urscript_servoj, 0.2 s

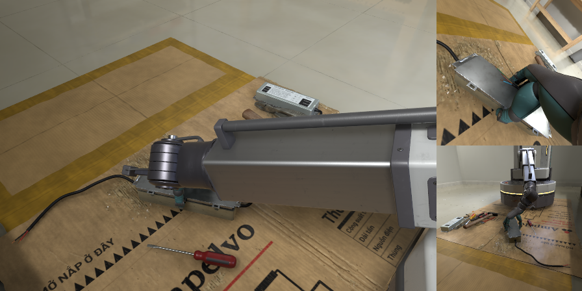R joints -19 67 214 -41 -64 95, 729 120 45, 1 1 -100, 52 -85 0, 69, tips 16 11 123, 21 94 122, 3 97 123, -12 90 120, -28 90 104. Torso joints 10. Camera 325 434 655, 51 -53 -68, -72 -69 0
servoj([-0.3268, 1.1716, 0.214, -0.7081, -1.1122, 1.6592])
rq_move(65)
set_thumb([0.016, 0.011, 0.123])
set_index([0.021, 0.094, 0.122])
set_middle([0.003, 0.097, 0.123])
set_ring([-0.012, 0.090, 0.120])
set_little([-0.028, 0.090, 0.104])
set_torso([0.010])

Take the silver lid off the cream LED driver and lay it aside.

servoj([-0.3277, 1.1888, 0.210, -0.7047, -1.1289, 1.6495])
rq_move(211)
set_thumb([0.018, 0.046, 0.113])
set_index([0.021, 0.077, 0.124])
set_middle([0.004, 0.078, 0.122])
set_ring([-0.012, 0.086, 0.120])
